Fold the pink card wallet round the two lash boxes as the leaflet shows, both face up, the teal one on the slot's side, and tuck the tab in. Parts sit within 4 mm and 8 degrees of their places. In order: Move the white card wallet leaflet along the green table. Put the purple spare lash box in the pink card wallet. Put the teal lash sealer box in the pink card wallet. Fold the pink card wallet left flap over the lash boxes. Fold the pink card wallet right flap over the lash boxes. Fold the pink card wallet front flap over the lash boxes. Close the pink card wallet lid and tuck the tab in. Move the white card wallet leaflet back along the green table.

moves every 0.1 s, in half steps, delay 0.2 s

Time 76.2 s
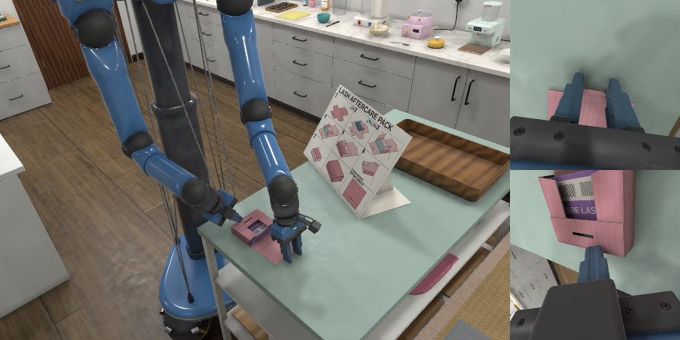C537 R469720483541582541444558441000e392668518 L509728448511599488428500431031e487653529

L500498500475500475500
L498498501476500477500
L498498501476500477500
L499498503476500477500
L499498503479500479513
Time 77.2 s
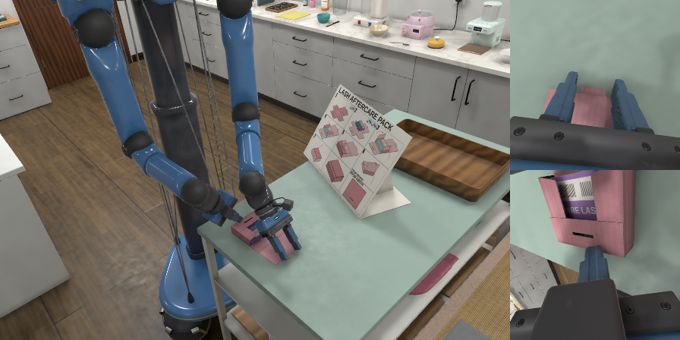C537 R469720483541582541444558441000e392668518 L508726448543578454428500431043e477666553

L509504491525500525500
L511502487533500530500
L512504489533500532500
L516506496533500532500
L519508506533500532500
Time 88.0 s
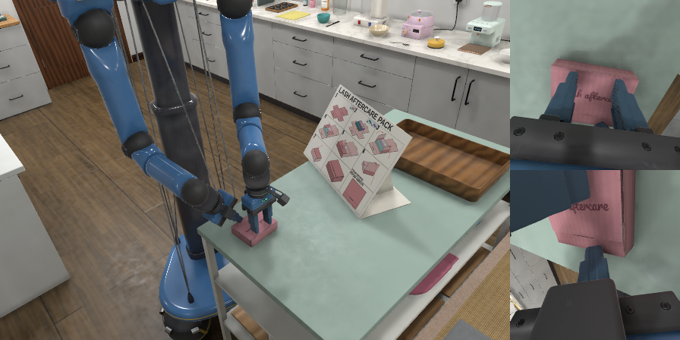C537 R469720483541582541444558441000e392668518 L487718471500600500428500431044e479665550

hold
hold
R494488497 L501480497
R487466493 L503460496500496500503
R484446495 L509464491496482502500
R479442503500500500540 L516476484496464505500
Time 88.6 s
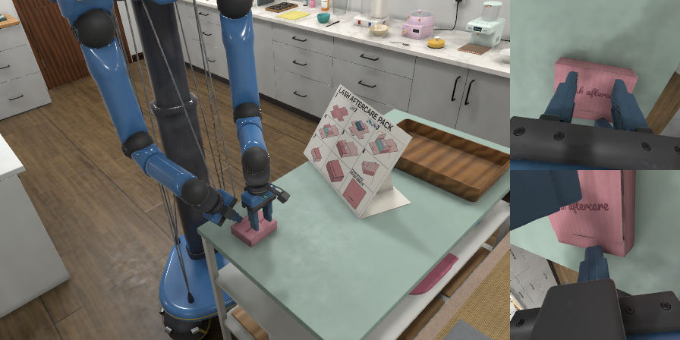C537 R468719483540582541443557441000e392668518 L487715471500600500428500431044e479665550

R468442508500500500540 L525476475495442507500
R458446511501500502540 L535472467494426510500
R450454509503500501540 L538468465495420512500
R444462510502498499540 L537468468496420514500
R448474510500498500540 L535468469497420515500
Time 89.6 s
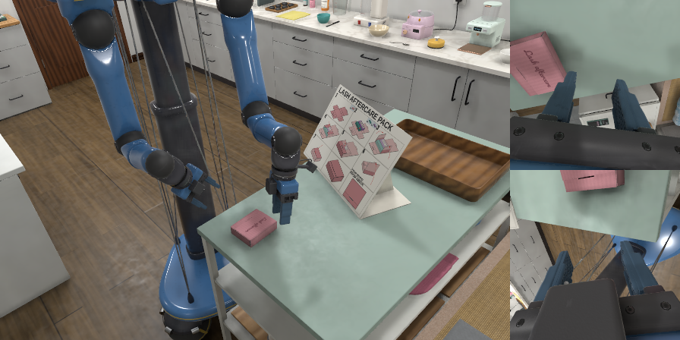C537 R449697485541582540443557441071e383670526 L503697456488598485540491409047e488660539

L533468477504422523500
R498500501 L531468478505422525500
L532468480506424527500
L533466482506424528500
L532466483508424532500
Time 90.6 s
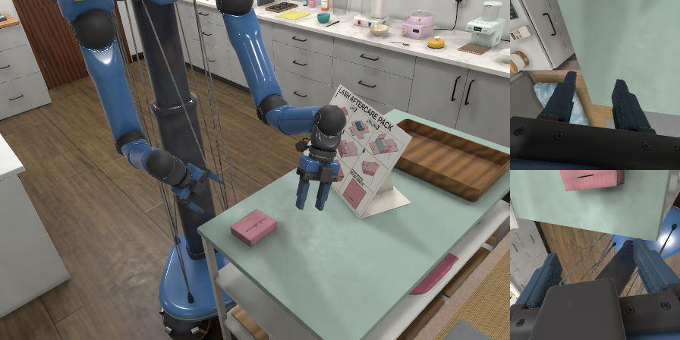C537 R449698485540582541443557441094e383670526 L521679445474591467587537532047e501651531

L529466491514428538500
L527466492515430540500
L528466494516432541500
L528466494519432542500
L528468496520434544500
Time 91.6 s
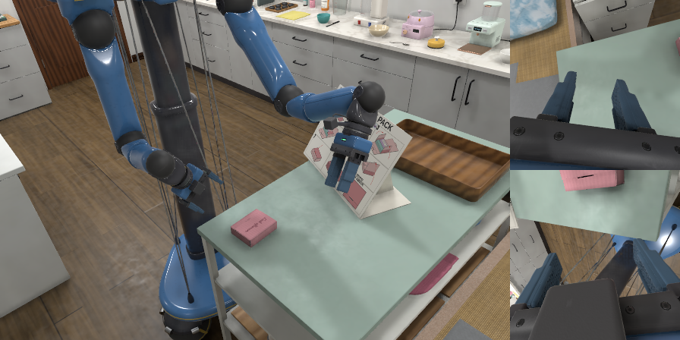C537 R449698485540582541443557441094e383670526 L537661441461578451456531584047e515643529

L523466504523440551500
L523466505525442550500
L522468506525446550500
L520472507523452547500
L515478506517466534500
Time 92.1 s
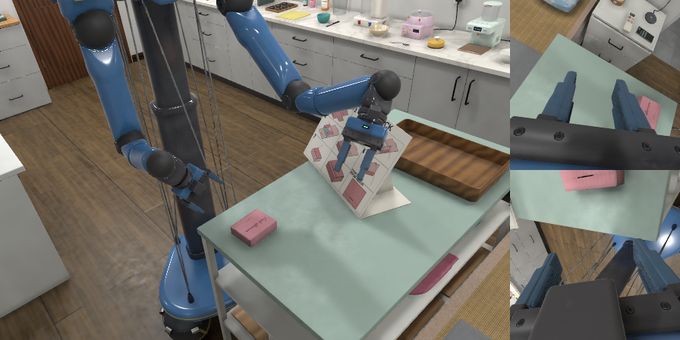C537 R449698485540582541443557441094e383670526 L544651441456570444413481545047e520640530

L509486504510480522500
L504494503506490511500
hold
hold
hold
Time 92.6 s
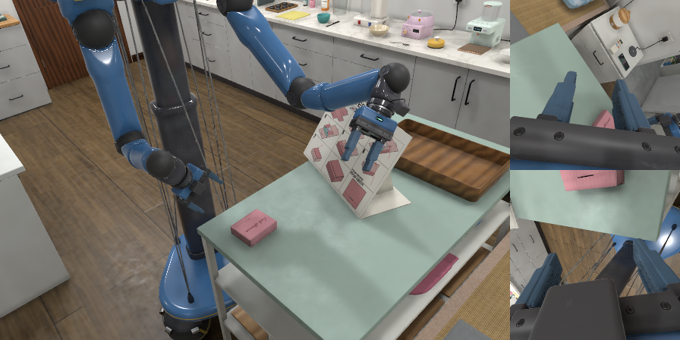C537 R449698485540582541443557441094e383670526 L547646443453565440414452515047e523639531

hold
hold
R499498503
L499498503
R499498503
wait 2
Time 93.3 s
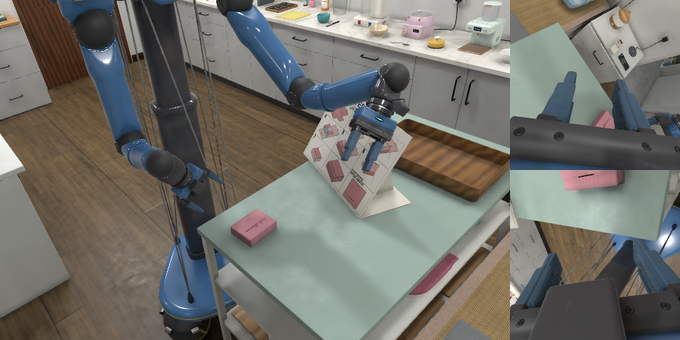C537 R449697485540582541443557441094e383670526 L547646443453565440414452515047e523639531

hold
B499500503
R500500500 B495501512
B489502526
B484503539
B479504551
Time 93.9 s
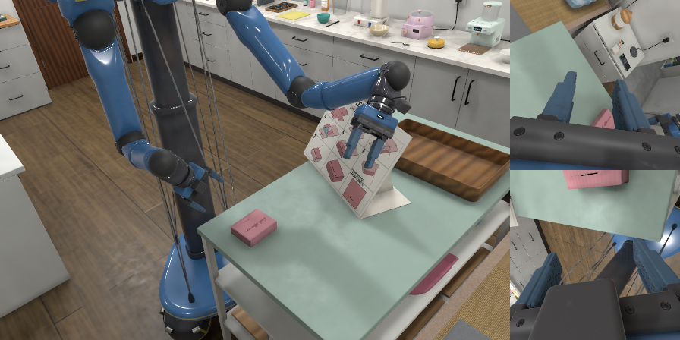C537 R451698487539582542444557440094e384670526 L550647447455565439413452513047e524639534

B475505561
B473505567
B472504570
B471504571
B472504568
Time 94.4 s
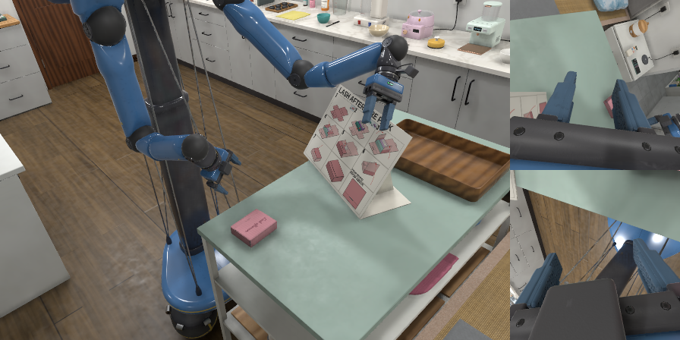C537 R465697510528582549459557429094e391670532 L571646493469565430413452494047e526639567

B475504562
B479503554
B483503543
B489502529
B495501515
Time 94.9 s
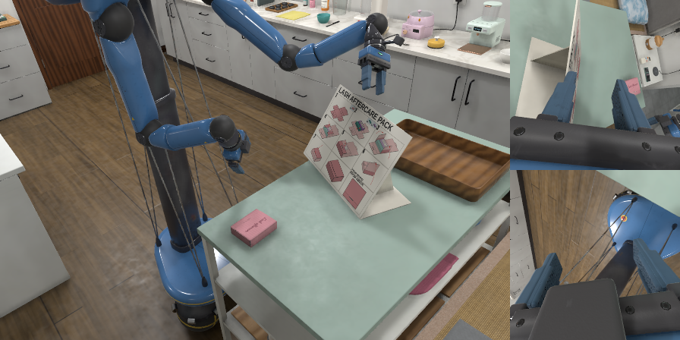C537 R474697536516582555477557421094e397670540 L580646544487565425416452473047e519639608

hold
hold
hold
hold
hold
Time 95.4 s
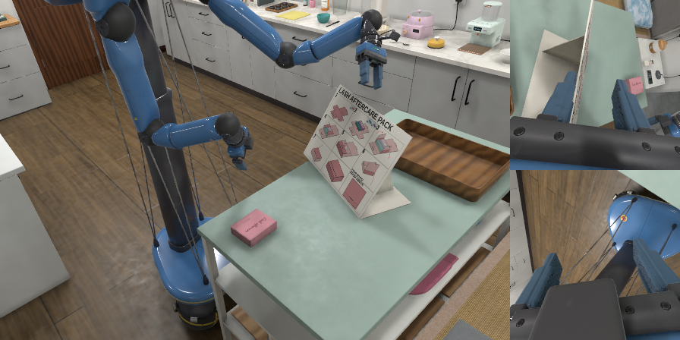C537 R475697539514582555480557421094e398670541 L581646552490565425418452470047e516639616

R501498502499500489500 L497512504
R504498500497500479500 L501530502
R506498499497500470500 L502544499
R507498496496500463500 L500548500
R504498498495500471500 L498540501
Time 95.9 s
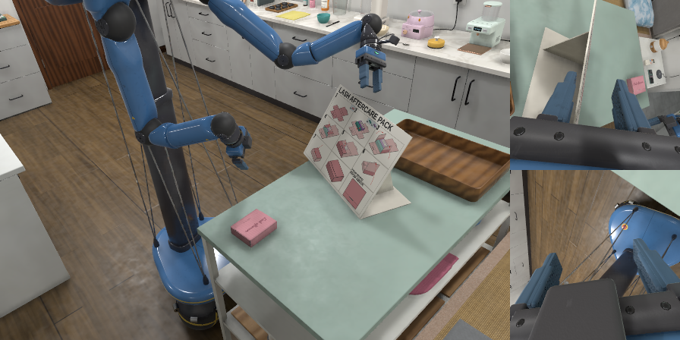C537 R476697540523581554486558420094e395670543 L581651552490565425418452470047e516640617

R503498501498500483500 L498522501
L501510502
R500500500499500498500
hold
R500500500
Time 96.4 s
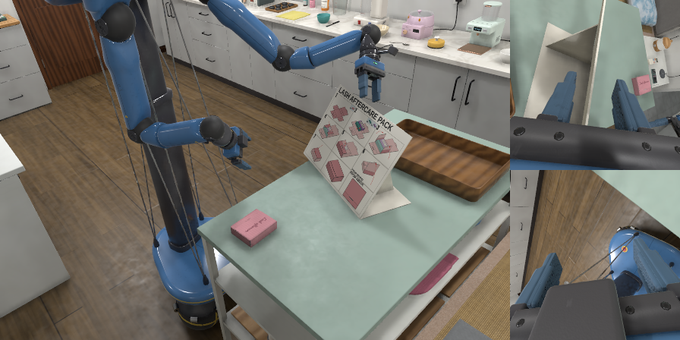C537 R477697539537576553497558418094e388670547 L581658552489565425418452470047e514642617

hold
hold
L498498501
hold
L500498500
hold
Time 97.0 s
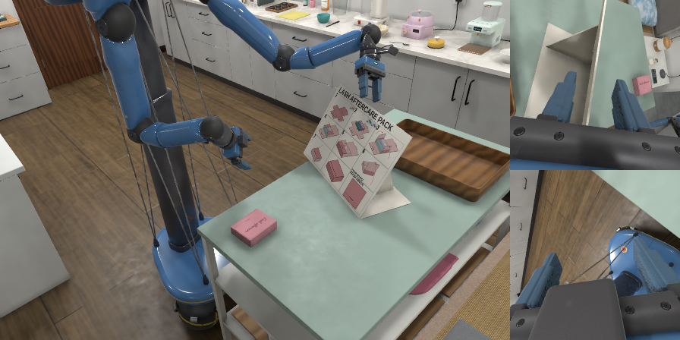C537 R477697539537577552497557418094e387670547 L581658552490565425418452470047e514642617

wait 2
L492522482
L486546467
L484552463
L485542469500502500500
L490524482
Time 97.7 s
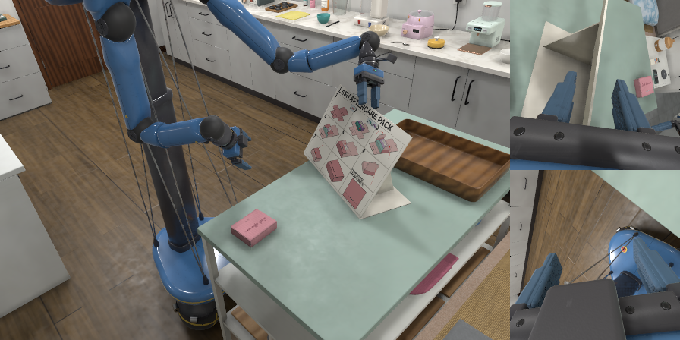C537 R477697539537577552497557418094e387670547 L580665548489565425418452470047e512644616

hold
hold
L501498502500500500460
L500500500500500500460
L500500500500500500460
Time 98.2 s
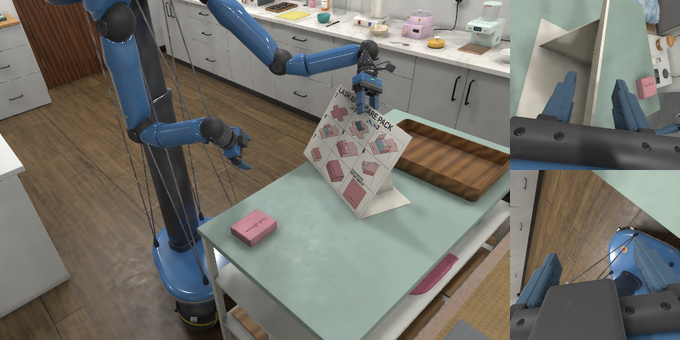C537 R477697539537577552497557418094e387670547 L578669544489565425417452471047e510645614

hold
L500498500
L500498500500500500469
hold
hold
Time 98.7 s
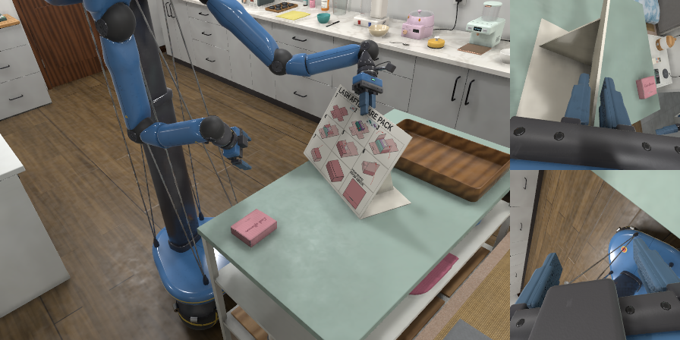C537 R477697539537577552497558418094e387670547 L578669544489565425417452471010e510645614

hold
hold
L497498499
L489488497
L478478494
L474472489
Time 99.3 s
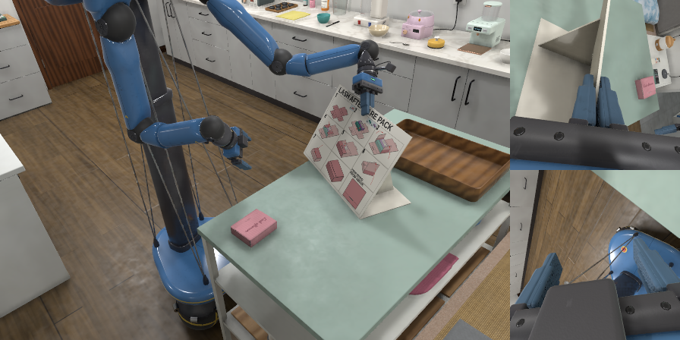C537 R477697539537577552497558418094e387670547 L578669544489565425418451471007e510645614

L475468491
L484464495
L492464498
L492464493498504501500
L487466484498508501500
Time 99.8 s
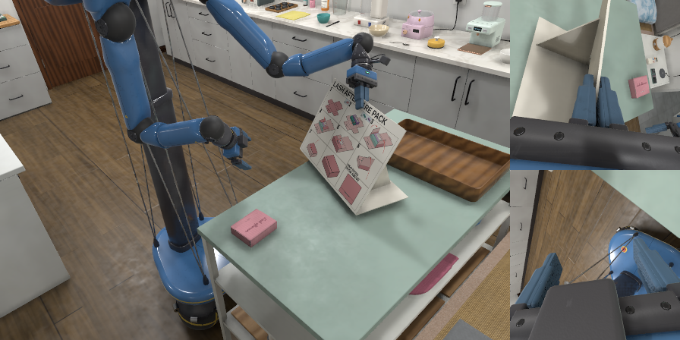C537 R477697539537576552497558418094e387670547 L572661542489566425417452470007e507647613

L475468471498514501500
L461468458498520501500
L452470451498524501500
L449470448498524501500
L446482448500524500500
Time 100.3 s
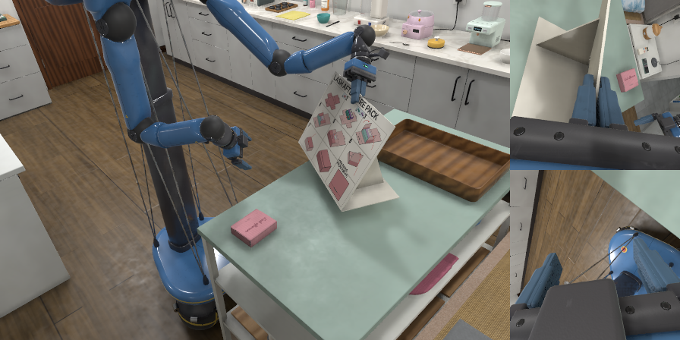C537 R477697539537577552497557418094e387670547 L566652534479565427414452482007e510643609

L446492448500526500500
L446498448498526501500
L447496449498524501500
L446498452500524500500
L449496457500522500500
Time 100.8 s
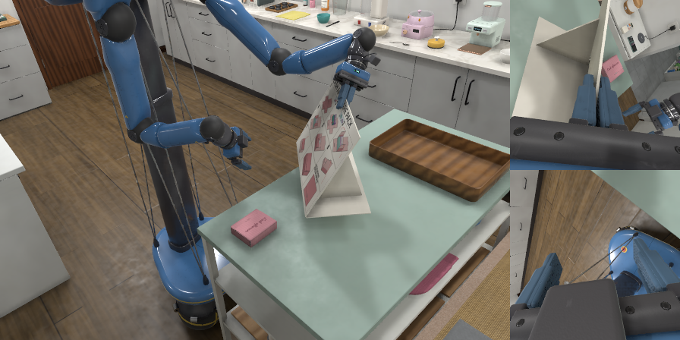C537 R477697539537577552497557418094e387670547 L551650519462565434412452503007e510639599

L462496468498516501500
L478498480498510501500
L492498493
hold
L499498503
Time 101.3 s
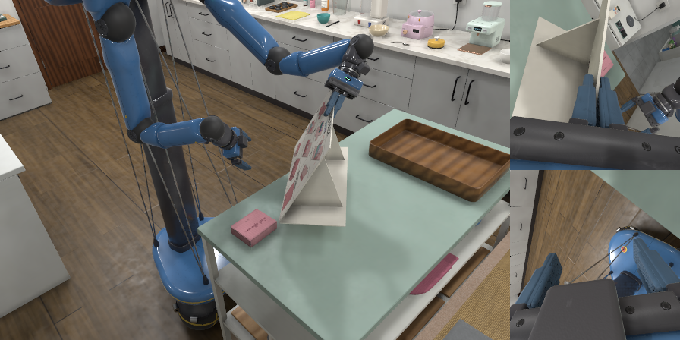C537 R477697539537576553497558418094e387670547 L541650510452565441414452517007e508635591

L498496501501500502500
hold
hold
B501504497
B501510492
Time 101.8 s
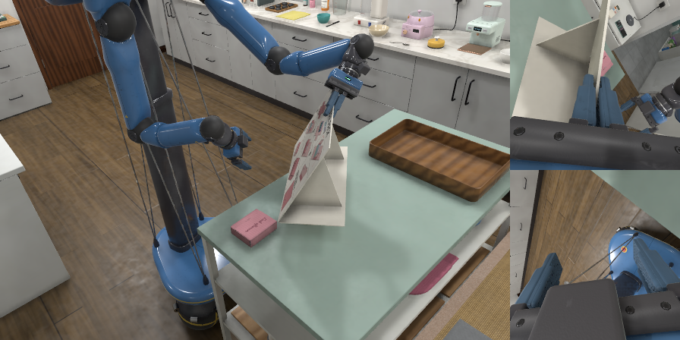C537 R477697539537577552497558418094e387670547 L541649510452565441414452517007e508634591

B501518486
B502525481
B503532475
B504539470
B504545465
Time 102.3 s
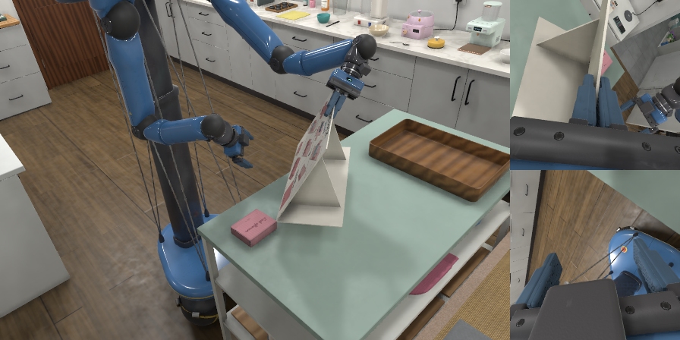C537 R479697542540576551493558419094e390670553 L541649510449565444415452521007e512635593

B505549461
B506553458
B506557455
B506560453
B507562451
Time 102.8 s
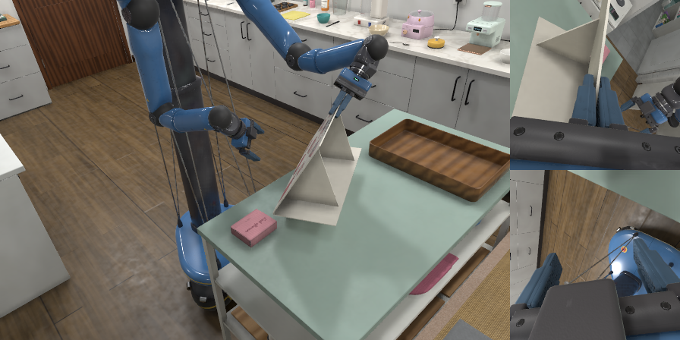C537 R488697552547576544481558420094e400670575 L545649511442565452419452533007e527635597

B508564450
B507564450
L502500499 B507563450
B507561451
B507559453
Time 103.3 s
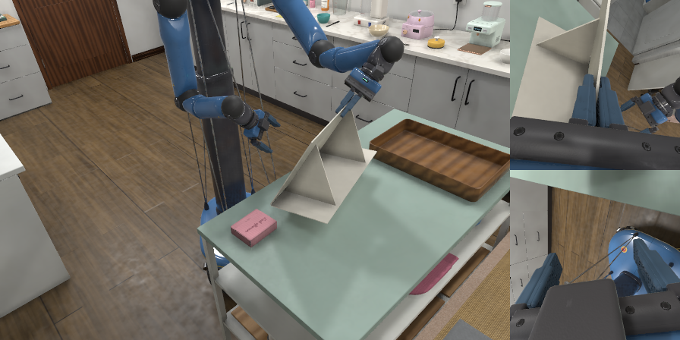C537 R501697563554577534466557425094e419670602 L550649512433565464427452548007e548635599

B506557455
B505553458
B505548462
B504542467
B503537472
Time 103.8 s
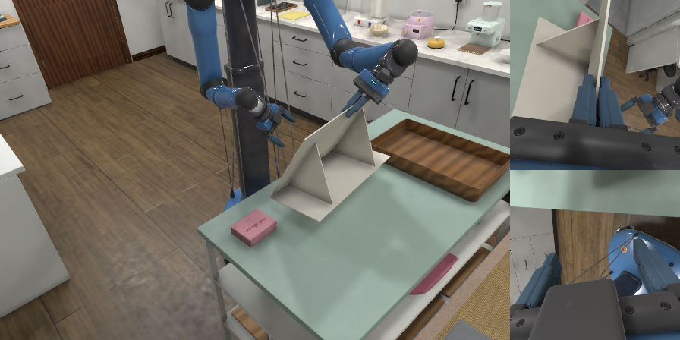C537 R515697570559577524454557432094e441670623 L553650512428565476436452560007e567635598

B503530476
B502523481
B501516487
B501509493
hold
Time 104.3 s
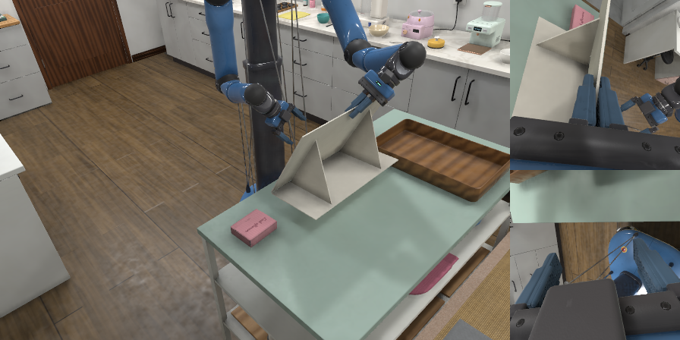C537 R523697573561577519448557437094e455670634 L556650511426565483442452566007e578635595

hold
L496522497
L498548496
L503562496501498502500
L507560496
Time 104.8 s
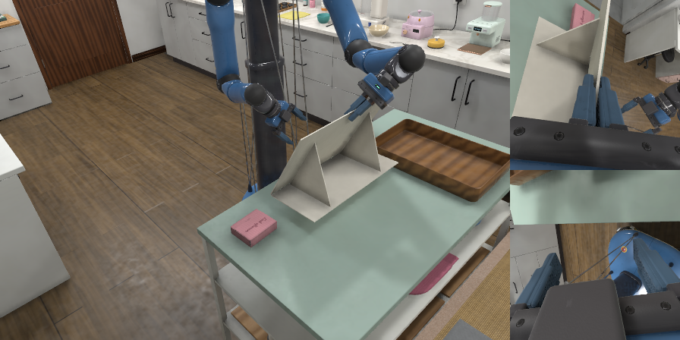C537 R522697573562576518447558438094e457670635 L555653510426565483443452567007e579635595

L507550496
L504536495502500499500
L505520493
L509510491
L512506489
